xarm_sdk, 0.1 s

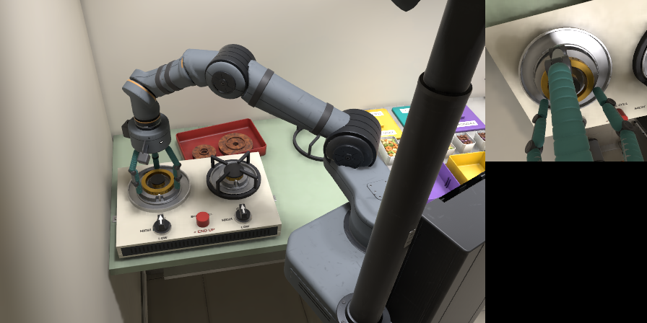R 597 259 95, 0 0 -100, 13 -99 0, 101. Base. Camera -287 565 987, 62 -41 -67, -54 -84 1
arm.set_servo_cartesian([596.5, 258.6, 95.2, 179.8, -0.1, 7.6])
arm.set_gripper_position(671)
base.move(0.0, 0.0, 0.0)

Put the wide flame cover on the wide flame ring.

arm.set_servo_cartesian([596.0, 257.8, 106.2, 179.8, -0.1, 7.6])
base.move(0.0, -0.1, 0.0)
